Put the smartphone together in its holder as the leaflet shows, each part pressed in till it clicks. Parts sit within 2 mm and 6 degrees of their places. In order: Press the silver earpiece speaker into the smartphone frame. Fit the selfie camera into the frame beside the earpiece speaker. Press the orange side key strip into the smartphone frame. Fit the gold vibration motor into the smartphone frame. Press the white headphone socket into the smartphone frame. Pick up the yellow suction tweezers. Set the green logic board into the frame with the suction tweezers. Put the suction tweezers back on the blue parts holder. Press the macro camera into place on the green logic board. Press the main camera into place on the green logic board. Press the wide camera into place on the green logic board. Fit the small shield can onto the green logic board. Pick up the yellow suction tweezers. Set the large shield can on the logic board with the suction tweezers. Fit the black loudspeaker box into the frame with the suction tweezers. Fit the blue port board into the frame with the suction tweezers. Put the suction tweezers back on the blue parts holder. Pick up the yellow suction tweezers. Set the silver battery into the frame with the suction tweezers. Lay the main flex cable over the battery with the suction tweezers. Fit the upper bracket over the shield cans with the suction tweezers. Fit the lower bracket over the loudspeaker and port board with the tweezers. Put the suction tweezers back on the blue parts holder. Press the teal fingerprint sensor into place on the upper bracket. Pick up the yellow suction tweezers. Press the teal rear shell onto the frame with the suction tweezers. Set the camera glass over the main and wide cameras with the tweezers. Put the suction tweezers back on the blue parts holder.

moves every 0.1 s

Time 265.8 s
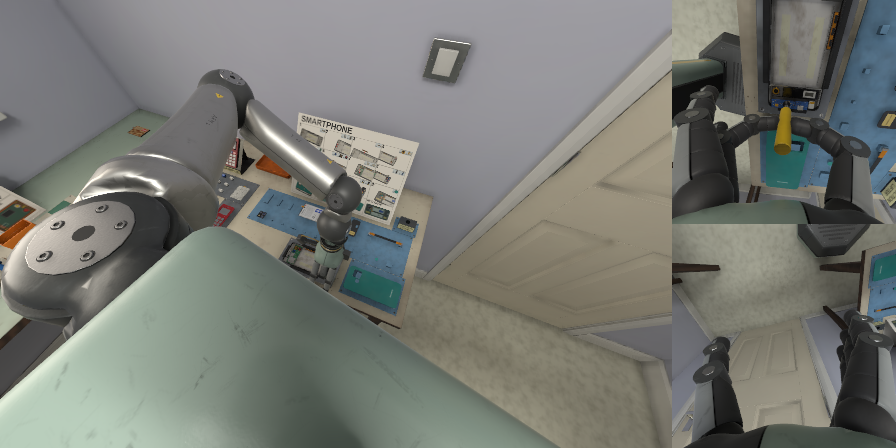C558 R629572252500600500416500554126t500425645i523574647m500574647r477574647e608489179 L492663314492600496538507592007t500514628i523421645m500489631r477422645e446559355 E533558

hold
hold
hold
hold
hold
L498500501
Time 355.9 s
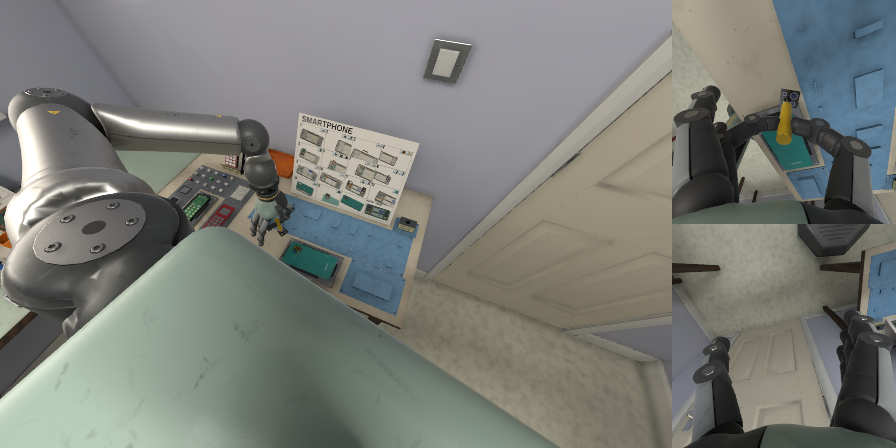C558 R629572252500600500416500554126t500425645i523574647m500574647r477574647e609489180 L452654345497600496571505570008t500515628i523423646m500489631r477422644e390554330 E533558

L518499480499473501500e512501512
L517500481499475501500e513500512
L519503480500478501500
L519506479500482501500
L517508482499489500500
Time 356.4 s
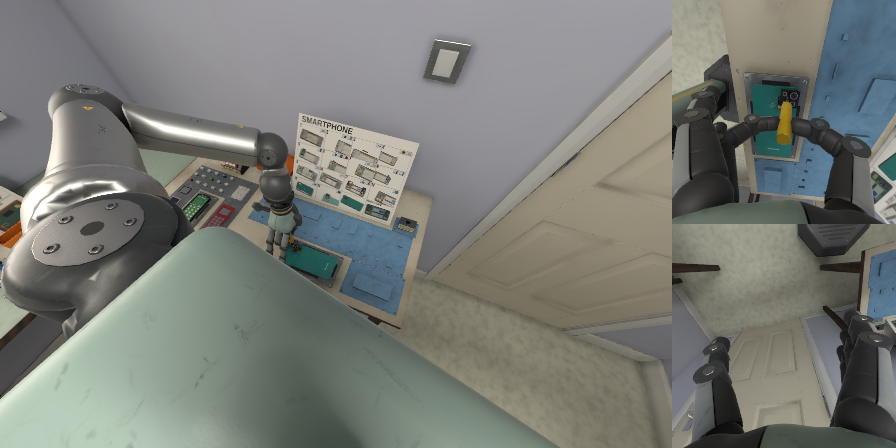C558 R629572252500600500416500554126t500425645i523574647m500574647r477574647e609489180 L462657335497600494538507592008t500515628i523423646m500489631r477422644e397556336 E533558

L513508486499495500500
L507505492
hold
hold
hold
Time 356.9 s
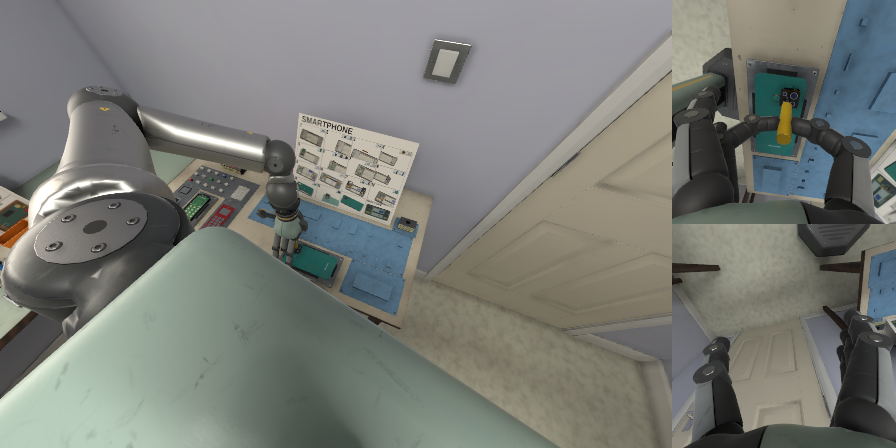C558 R629572252500600500416500554126t500425645i523574647m500574647r477574647e609489179 L465659332497600493535508593008t500515628i523423646m500489631r477422644e401558339 E533558

hold
hold
L499500500
hold
hold
L499499499
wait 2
L500500500501499499500
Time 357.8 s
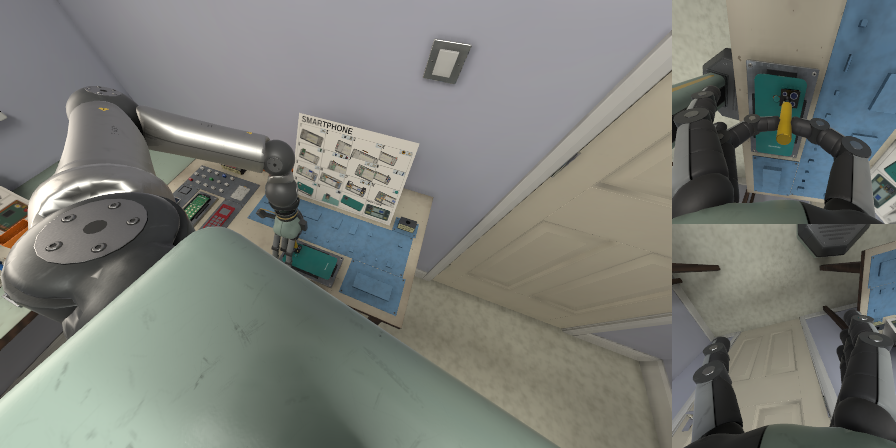C558 R629572252500600500416500554126t500425645i523574647m500574647r477574647e609489179 L465659332497600493535508593008t500515628i523423646m500489631r477422644e401558339 E533558

L500500500500498499500
L499502499
L500503499
L500504499
L499504499
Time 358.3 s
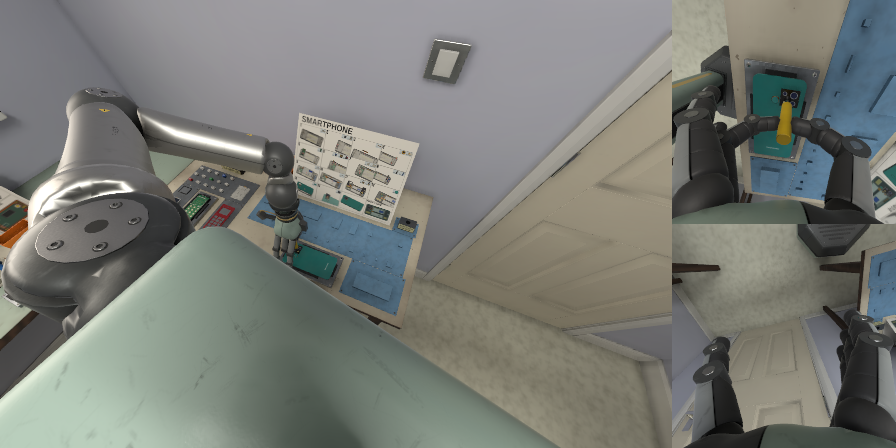C558 R629572252500600500416500554126t500425645i523574647m500574647r477574647e609489179 L465660332498600493534508594008t500515628i523423646m500489631r477422644e401559339 E533558

hold
hold
hold
hold
L501502503494500502500
L502503506488500505500
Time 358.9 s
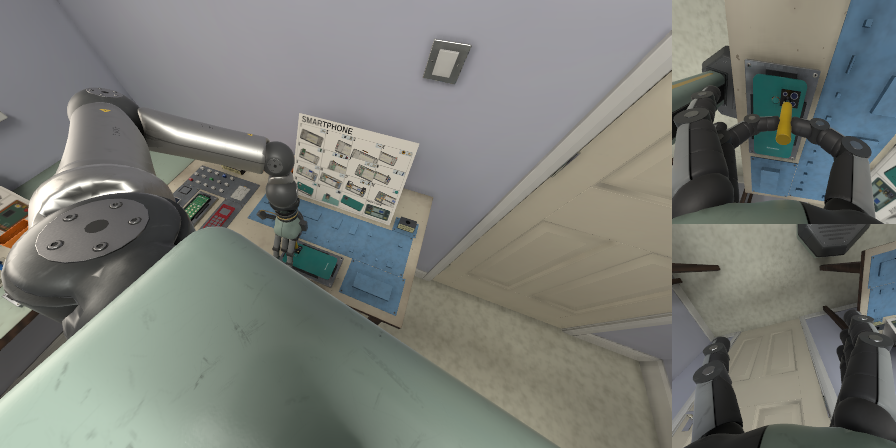C558 R629572252500600500416500554126t500425645i523574647m500574647r477574647e609489180 L465660333497599490534511593008t500515628i523423646m500489631r477422644e402559340 E533558

L503503508484501507500
L503503509483501507500e532499519
L503504507485500506500e531496517
L501504505489500505500e528497514
L499503502494500503500e517497508
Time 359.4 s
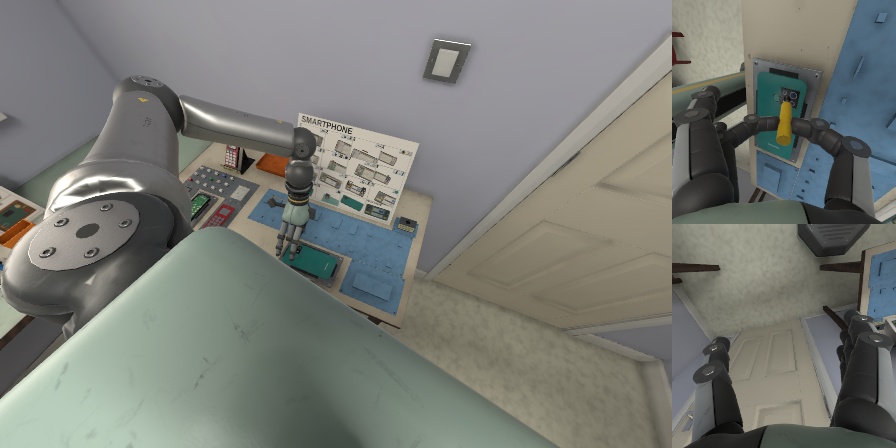C558 R629572252500600500416500554126t500425645i523574647m500574647r477574647e609489180 L466660336487593465532537587008t500515628i523423646m500489630r477422644e416558348 E533558

L498503499
L498505498e507497504
L497507498e507497504
L497507499
hold
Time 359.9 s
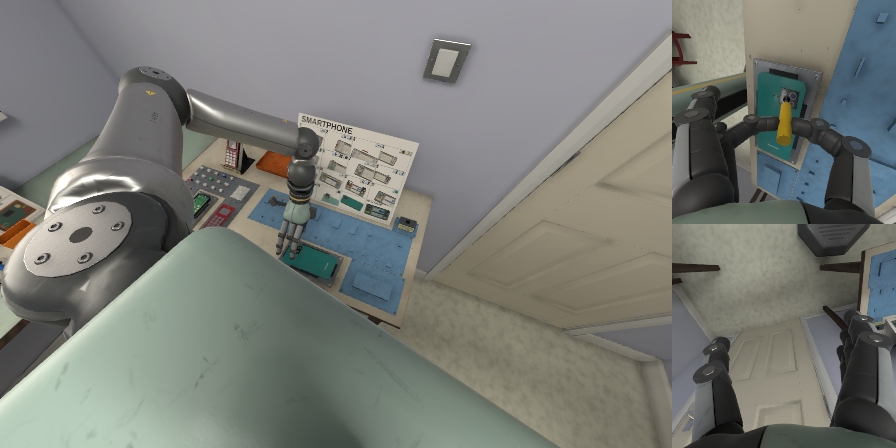C558 R629572252500600500416500554126t500425645i523574647m500574647r477574647e609489180 L466661337486591462531541586008t500515628i523423646m500489630r477422644e418556349 E533558

hold
hold
L497498497
L499490498e500493501
L508482501e508485505
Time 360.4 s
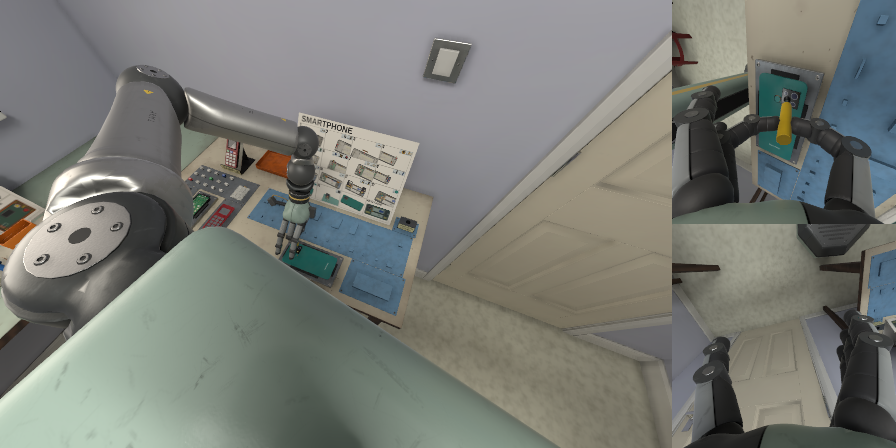C558 R629571252500600500416500554126t500425645i523574647m500574647r477574647e609489179 L466659336485591462531541586008t500515628i523423646m500489630r477422644e418554349 E533558

L520476505502500500500
L537482507504501499500
Re501500503 L551491508505501497500e541492513
L558496510506501497500e549488514
L558498511507501497500
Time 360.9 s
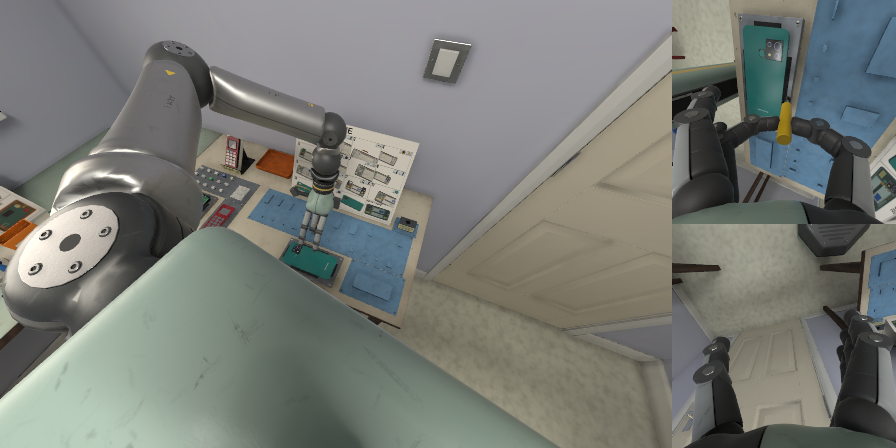C558 R629572252500600500416500554126t500425645i523574647m500574647r477574647e609489179 L487652341487594469533534588008t500515628i523423646m500489630r477422644e434548354 E533558

L558499510507501497500
L558499509507501496500
L558498509507501496500
L558498509507500496500
L558499509507501497500
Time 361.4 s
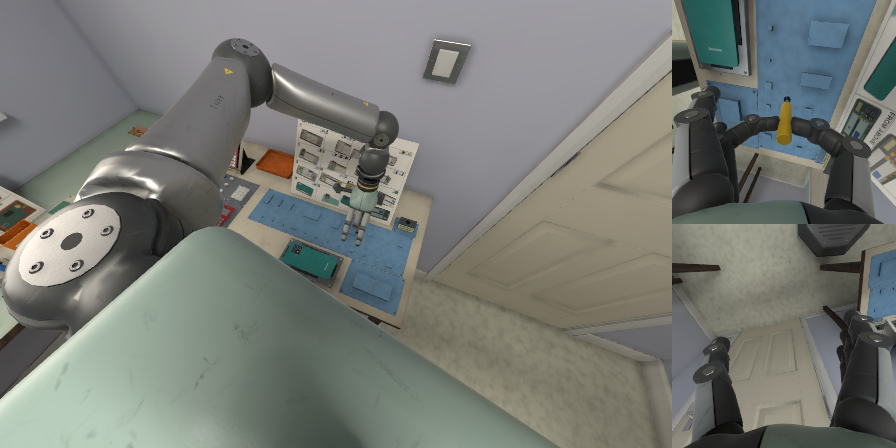C558 R629572252501600500416500554126t500425645i523574647m500574647r477574647e609489179 L516652347492598480536522591008t500515628i523423646m500489630r477422644e460548355 E533558

L558499510507501497500e552500491
L558499510507501496500e550500487
L557500511507501496500e550502485
L553502513505500498500
L548504514503500499500
